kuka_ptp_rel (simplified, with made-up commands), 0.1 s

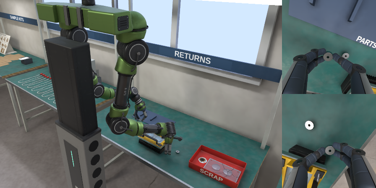R joints 25 -20 92 41 -54 105, 348 -280 834, 0 0 -100, -86 -51 0, 17, tips 0 -17 145, 12 17 146, -12 17 146. L joints -8 9 65 42 -62 97, 509 96 842, 0 0 -100, 27 -96 0, 16, tips 0 17 144, 12 -16 146, -12 -17 146. Torso joints 822. Base. Camera -677 -916 1862, 68 58 -45, 65 -76 0

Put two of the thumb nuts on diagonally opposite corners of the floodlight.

R: PTP_REL {A1 -1.11, A2 -0.98, A3 3.96, A4 -1.49, A5 -2.14, A6 2.83}
R: GRIP(1.4)
L: PTP_REL {A1 -1.44, A2 -0.29, A3 3.15, A4 0.00, A5 -4.79, A6 -1.39}
L: GRIP(1.1)
L: SET_index({index_x 0.0, index_y 1.3, index_z 0.1})
L: SET_middle({middle_x 0.0, middle_y 1.6, middle_z -0.2})
